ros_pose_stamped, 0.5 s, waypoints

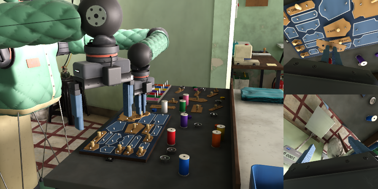R 842 -542 1042, 0 0 -100, 45 89 0, 110. L 726 -105 905, 1 1 -100, 32 95 1, 11. Camera 1152 -1035 1250, -40 88 -27, 91 41 -1
right_pose: {position: {x: 0.8417, y: -0.5424, z: 1.0419}, orientation: {x: -0.233, y: -0.973, z: -0.001, w: 0.002}}
right_gripper: {position: 0.1096}
left_pose: {position: {x: 0.7262, y: -0.1054, z: 0.9052}, orientation: {x: 0.163, y: 0.987, z: 0.003, w: 0.002}}
left_gripper: {position: 0.0113}

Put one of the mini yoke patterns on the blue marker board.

right_pose: {position: {x: 0.8417, y: -0.5420, z: 1.0410}, orientation: {x: -0.233, y: -0.973, z: 0.000, w: 0.002}}
left_pose: {position: {x: 0.6632, y: -0.1888, z: 0.8684}, orientation: {x: -0.061, y: 0.998, z: 0.000, w: 0.001}}
left_gripper: {position: 0.0005}
